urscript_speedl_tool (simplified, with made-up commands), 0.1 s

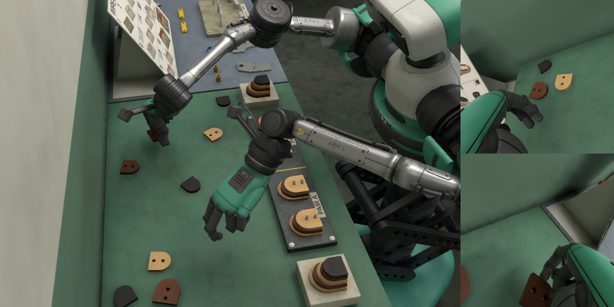R -191 727 783, -1 100 0, -51 0 86, 23, tips 17 21 107, 16 73 108, 6 44 66, -10 42 59, -21 41 53. L -9 676 489, -1 100 0, 75 1 66, 59, tips 15 -10 125, 24 -84 126, 6 -83 125, -10 -41 65, -21 -39 59. Camera 1624, -1 71 70, 100 1 0

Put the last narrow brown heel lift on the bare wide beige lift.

right: speedl(in_tool([-0.211, -0.139, -0.024, 0.04, -0.05, 1.19]), a=5)
right: rq_move(205)
right: set_thumb([0.000, 0.000, 0.000])
right: set_index([0.000, 0.000, 0.000])
right: set_middle([0.000, 0.000, 0.009])
right: set_ring([0.000, 0.000, 0.000])
right: set_little([0.000, 0.000, 0.000])
left: speedl(in_tool([-0.065, -0.254, 0.018, -0.04, 0.00, 1.40]), a=5)
left: rq_move(98)
left: set_thumb([0.000, 0.000, 0.000])
left: set_index([0.000, 0.000, 0.000])
left: set_middle([0.000, 0.000, 0.000])
left: set_ring([0.000, 0.007, 0.011])
left: set_little([0.000, 0.000, 0.000])
